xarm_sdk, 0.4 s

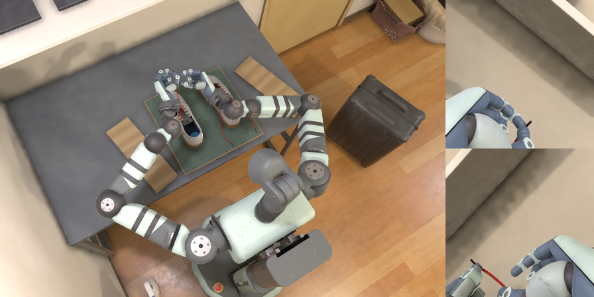R 580 -7 1120, 48 86 14, 87 -49 0, 9, tips 13 24 105, 13 54 105, 5 37 62, -8 34 56. L 595 14 1158, 49 -87 -1, -87 -49 0, 0, tips 14 -36 91, 16 -46 92, 6 -38 53, -8 -36 47. Base. Camera -30 280 2260, 27 -23 -94, -51 -86 6
right.set_servo_cartesian([579.7, -6.9, 1120.2, -0.4, -82.0, -118.9])
right.set_gripper_position(90)
right.move_thumb(12.9, 24.4, 104.5)
right.move_index(13.1, 54.5, 105.2)
right.move_middle(5.3, 36.5, 62.5)
right.move_ring(-8.3, 33.5, 55.6)
left.set_servo_cartesian([595.5, 14.2, 1157.8, 166.7, -89.4, -47.1])
left.set_gripper_position(0)
left.move_thumb(14.5, -35.9, 90.9)
left.move_index(15.6, -45.9, 91.7)
left.move_middle(5.7, -38.3, 52.6)
left.move_ring(-8.4, -36.0, 47.0)
base.move(0.0, 0.0, 0.0)

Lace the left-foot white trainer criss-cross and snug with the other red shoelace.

right.set_servo_cartesian([579.7, -6.9, 1120.2, 0.6, -82.0, -119.9])
right.set_gripper_position(92)
right.move_thumb(12.9, 23.7, 104.1)
right.move_index(12.8, 54.8, 105.3)
right.move_middle(5.3, 36.7, 62.1)
right.move_ring(-8.3, 33.5, 55.7)
left.set_servo_cartesian([595.4, 14.0, 1157.8, 168.2, -89.4, -48.6])
left.move_thumb(15.7, -43.8, 85.9)
left.move_index(16.9, -38.6, 87.8)
left.move_middle(5.7, -38.3, 52.5)
left.move_ring(-8.4, -36.1, 46.9)
